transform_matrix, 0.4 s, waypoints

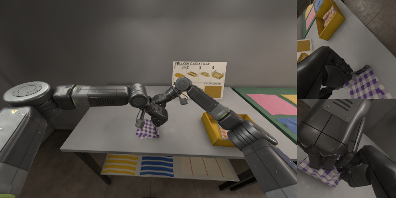R 524 -27 938, 0 11 -99, -1 99 11, 0, tips 16 38 125, 21 51 126, 5 47 125, -12 47 121, -28 49 109. L 445 -29 938, 22 11 -97, -1 99 11, 0, tips 13 -39 125, 21 -50 126, 4 -50 127, -12 -47 121, -28 -49 109. Base. Head 2 34. Camera 117 3 1360, 79 3 -62, 4 -100 0
right matrix: -1.000 -0.015 0.000 0.524 -0.015 0.994 0.108 -0.027 -0.002 0.108 -0.994 0.938; gripper: 0.000; thumb: 0.016 0.038 0.125; index: 0.021 0.051 0.126; middle: 0.005 0.047 0.125; ring: -0.012 0.047 0.121; little: -0.028 0.049 0.109
left matrix: -0.975 -0.011 0.221 0.445 0.014 0.994 0.110 -0.029 -0.221 0.110 -0.969 0.938; gripper: 0.000; thumb: 0.013 -0.039 0.125; index: 0.021 -0.050 0.126; middle: 0.004 -0.050 0.127; ring: -0.012 -0.047 0.121; little: -0.028 -0.049 0.109
base: 0.000 0.000 0.000
head: 0.036 0.594

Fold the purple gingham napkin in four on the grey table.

right matrix: -1.000 -0.015 0.004 0.524 -0.014 0.988 0.155 -0.003 -0.007 0.155 -0.988 0.929; thumb: 0.020 0.077 0.103; index: 0.019 0.028 0.115; middle: 0.005 0.036 0.119
left matrix: -0.976 -0.012 0.217 0.445 0.022 0.988 0.153 -0.004 -0.217 0.154 -0.964 0.928; thumb: 0.020 -0.078 0.103; index: 0.018 -0.027 0.114; middle: 0.006 -0.036 0.119
base: -0.001 -0.001 0.000
head: 0.034 0.594
